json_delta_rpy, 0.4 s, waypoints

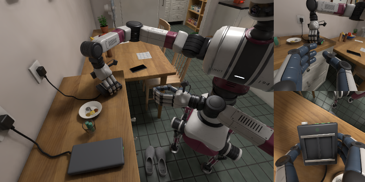R 480 -559 29, -17 4 -99, 23 97 0, 95, tips 0 -58 145, 23 54 147, 0 55 147, -23 55 147. L 429 -276 90, 9 -99 -7, -100 -9 0, 15, tips 0 18 145, 23 -15 146, 0 -15 146, -23 -16 147. Camera 840 -78 502, -58 -46 -67, -58 81 -4

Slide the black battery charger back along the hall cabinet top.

{"right": {"position": {"x": -8.8, "y": -27.4, "z": 0.0}, "rotation": {"roll": -0.2, "pitch": 0.3, "yaw": 11.7}, "grip": 0.64, "thumb": {"thumb_x": 0.0, "thumb_y": 17.1, "thumb_z": 0.8}, "index": {"index_x": 0.0, "index_y": -9.9, "index_z": 0.7}, "middle": {"middle_x": 0.0, "middle_y": -8.7, "middle_z": 0.7}, "ring": {"ring_x": 0.0, "ring_y": -11.3, "ring_z": 0.8}}, "left": {"position": {"x": 0.2, "y": -0.2, "z": 0.0}, "thumb": {"thumb_x": 0.0, "thumb_y": -0.1, "thumb_z": 0.0}, "index": {"index_x": 0.0, "index_y": -0.4, "index_z": -0.1}, "middle": {"middle_x": 0.0, "middle_y": -0.4, "middle_z": -0.1}, "ring": {"ring_x": 0.0, "ring_y": 0.2, "ring_z": -0.3}}}
